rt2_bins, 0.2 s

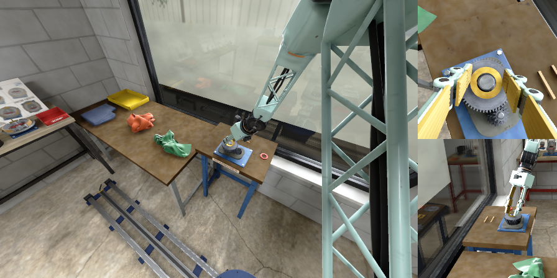R 687 490 943, 27 45 -85, 86 -51 0, 60. Camera 49 254 1595, 61 39 -69, 54 -84 0

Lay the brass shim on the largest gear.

0 128 128 124 128 128 128 176
